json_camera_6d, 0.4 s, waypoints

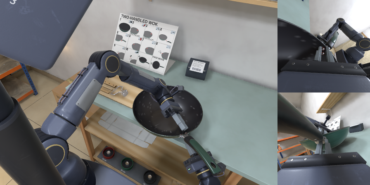R 202 194 804, -35 -81 47, 89 -13 45, 7. L 189 145 816, 45 76 -46, -57 -15 -81, 14. Base. Camera 746, 0 -74 -67
{"right": {"position": [0.202, 0.194, 0.804], "rotation": [0.302, -0.576, -0.759, 0.886, -0.125, 0.447], "gripper": 0.007}, "left": {"position": [0.189, 0.145, 0.816], "rotation": [0.688, -0.629, -0.363, -0.567, -0.153, -0.810], "gripper": 0.014}, "base": [0.000, 0.000, 0.000]}

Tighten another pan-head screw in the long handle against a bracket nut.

{"right": {"position": [0.202, 0.191, 0.804], "rotation": [0.251, -0.569, -0.783, 0.903, -0.154, 0.401], "gripper": 0.005}, "left": {"position": [0.189, 0.145, 0.816], "rotation": [0.688, -0.629, -0.362, -0.566, -0.153, -0.810], "gripper": 0.014}, "base": [0.000, 0.000, 0.000]}
